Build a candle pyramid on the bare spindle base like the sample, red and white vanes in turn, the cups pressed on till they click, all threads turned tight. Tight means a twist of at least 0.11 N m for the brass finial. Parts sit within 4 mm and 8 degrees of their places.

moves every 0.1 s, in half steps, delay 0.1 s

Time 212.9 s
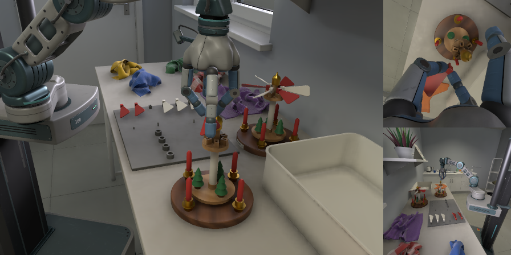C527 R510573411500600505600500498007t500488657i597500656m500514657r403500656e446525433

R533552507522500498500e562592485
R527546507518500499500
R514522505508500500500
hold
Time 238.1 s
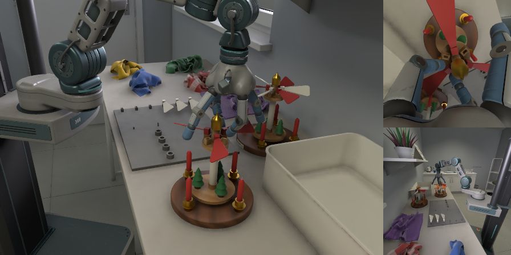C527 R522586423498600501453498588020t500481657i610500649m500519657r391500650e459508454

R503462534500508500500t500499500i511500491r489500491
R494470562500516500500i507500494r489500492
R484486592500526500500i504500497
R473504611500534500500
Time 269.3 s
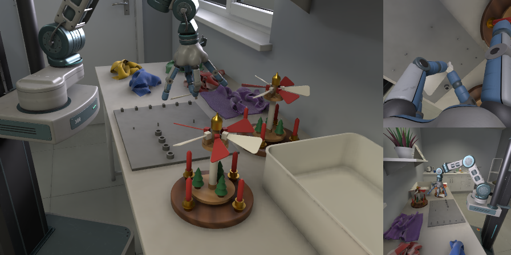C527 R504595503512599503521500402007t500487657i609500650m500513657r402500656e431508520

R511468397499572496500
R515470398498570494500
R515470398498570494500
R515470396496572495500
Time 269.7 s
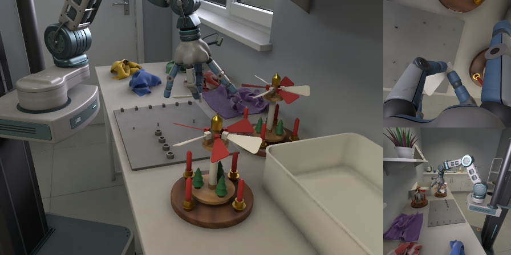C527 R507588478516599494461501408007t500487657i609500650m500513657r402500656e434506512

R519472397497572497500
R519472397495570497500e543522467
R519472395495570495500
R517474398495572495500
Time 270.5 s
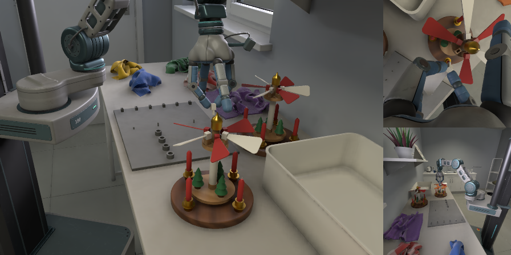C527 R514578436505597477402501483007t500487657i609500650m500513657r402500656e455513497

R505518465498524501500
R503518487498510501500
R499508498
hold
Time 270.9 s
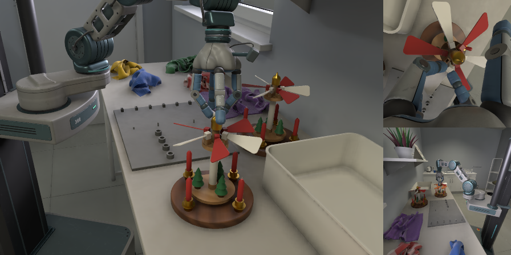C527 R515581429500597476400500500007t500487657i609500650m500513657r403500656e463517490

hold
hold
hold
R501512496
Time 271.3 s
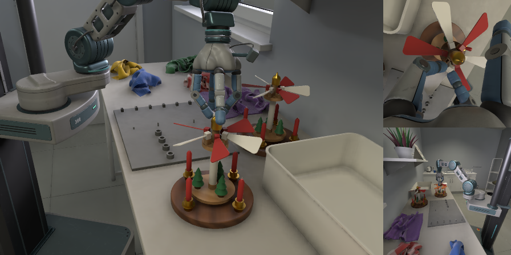C527 R515581429500597476400500500007t500487657i609500650m500513657r403500656e463517490

R500522494
R500518500
R500510506
R500506506502500499500
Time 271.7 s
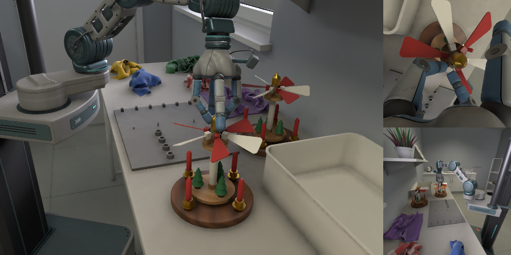C527 R515584429500597476400500500007t500487657i609500650m500513657r403500656e462518490

R501508504506500498500
R501506498516500500500
R501506489527500501500
R502510485529500500500
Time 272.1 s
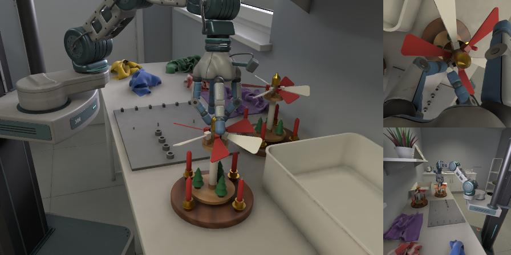C527 R516586429500599487400500500007t500487657i609500650m500513657r403500656e463521485

R499512488525500499500
R496506495514500498500
hold
hold
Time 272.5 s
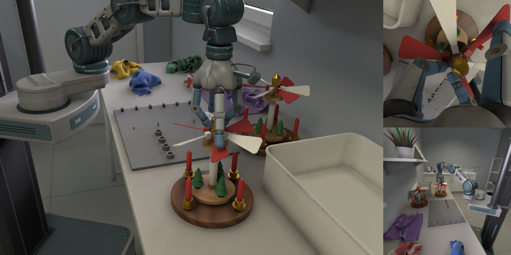C527 R515587427501600498400501500007t500487657i609500650m500513657r403500656e463528478

hold
R499500498
hold
R502500499500504500500
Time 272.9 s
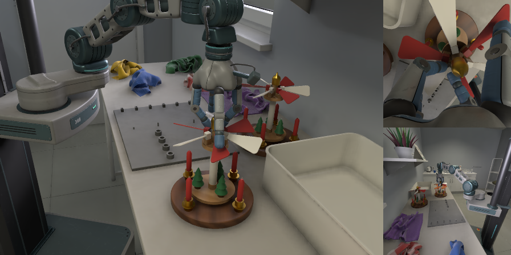C527 R515587427501600498400501500007t500487657i609500650m500513657r403500656e463529478

R502500501500508500500
hold
hold
hold
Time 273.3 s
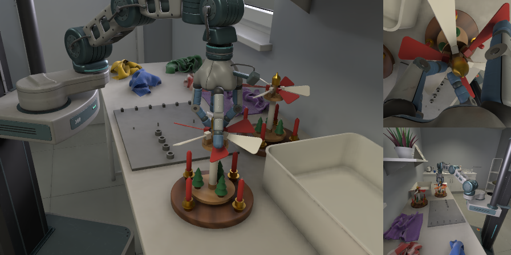C527 R516587427501600498400501503007t500487657i609500650m500513657r403500656e463529478

hold
Rt500503499m500493497
Rt500499500m500500501
Rt500498500m500502500
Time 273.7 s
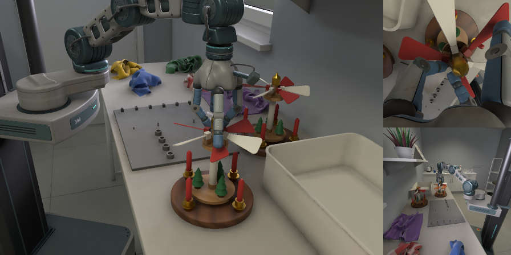C527 R516587427501600498400501503008t500487657i609500650m500514657r403500656e463529478

hold
Rm500501499
hold
hold
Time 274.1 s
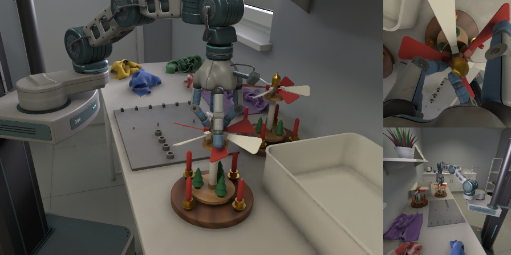C527 R516587427501600498400501503012t500485657i609500650m500515657r403500656e463529478

hold
R501482504
R500464508
R501454510i504500498r494500497
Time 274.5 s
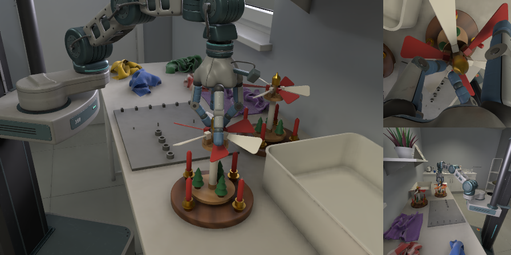C527 R516584428501600498400501503012t500485657i609500650m500516657r403500656e463526479

R499458511t500499500i507500495m500501500r485500491
R500474506i510500492r482500489
Ri509500492r486500491
Ri509500493r488500491
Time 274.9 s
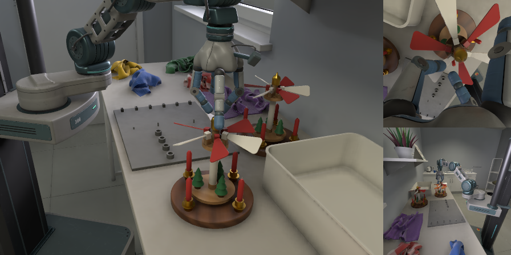C527 R516578430501600498400501503013t500484657i618500644m500516657r386500646e463520480

R500500500r491500492
R501498502t500493500i504500496m500506500r493500494
R505492511499496504500t500481500m500518500
R503486518496492507500t500471500m500529500
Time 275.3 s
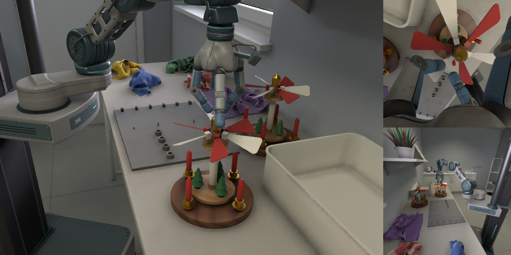C527 R516577431500600498400500502027t500476657i624500639m500522657r377500639e463517480

R500486516494488508500t500474500m500527500
R499484519494488510500
R501484520496488509500
R501486518496488509500
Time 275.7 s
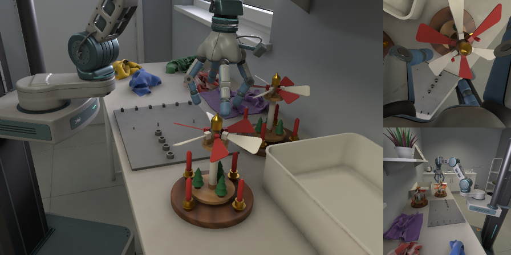C527 R516574435494600493400493494079t500451657i624500638m500548657r376500638e464508479

R497484534498482509500
R497482555502470506500
R499482571505462505500e484488511
R500482575505460503500e478488496
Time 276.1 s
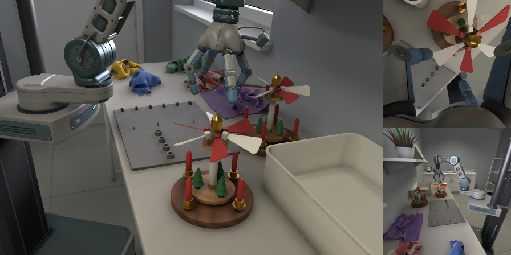C527 R515570443491599492403489477080t500450657i624500638m500549657r376500638e462505477

R499488556506468500500e452480482
R498490544508474498500e442474491
R499488548509476495500
R502488551509476495500
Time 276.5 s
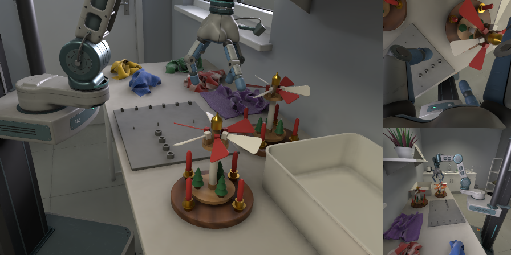C527 R515568455493600493411491455080t500450657i624500638m500549657r376500638e454501476

R500488546507478496500
R500488552509478493500
R500490560510480491500
R499492542507488494500
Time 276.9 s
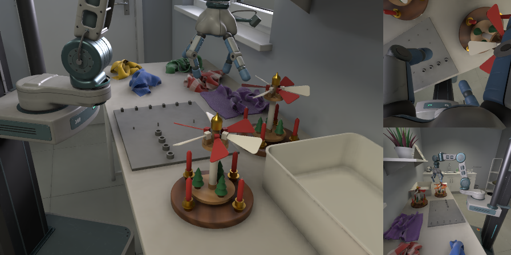C527 R515565468498600499421498439080t500450657i624500638m500549657r376500638e445498479

R500496516503496497500
hold
hold
hold
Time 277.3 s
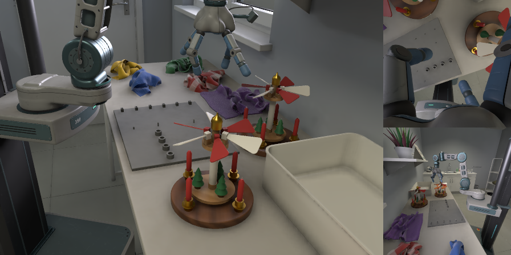C527 R515565470500600500422500437080t500450657i624500638m500549657r376500638e444498480

hold
hold
hold
hold
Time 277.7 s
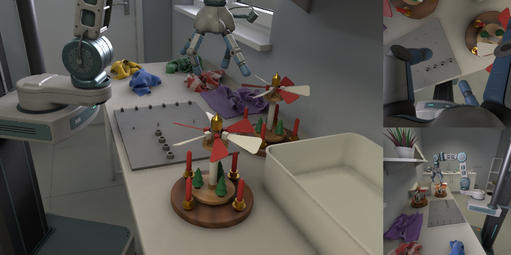C527 R515565470500600500422500437080t500450657i624500638m500549657r376500638e444498480

hold
hold
hold
hold
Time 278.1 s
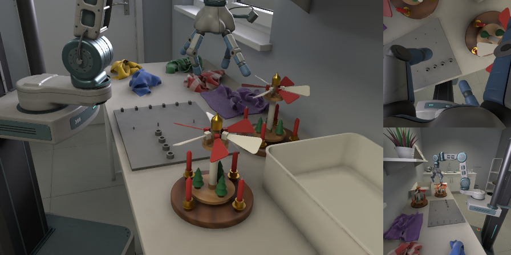C527 R515565470500600500422500437080t500450657i624500638m500549657r376500638e444498480

hold
hold
hold
hold
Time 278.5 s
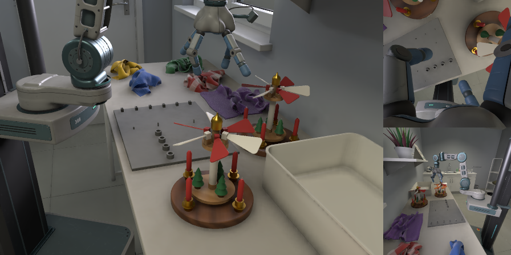C527 R515565470500600500422500437080t500450657i624500638m500549657r376500638e444498480

done
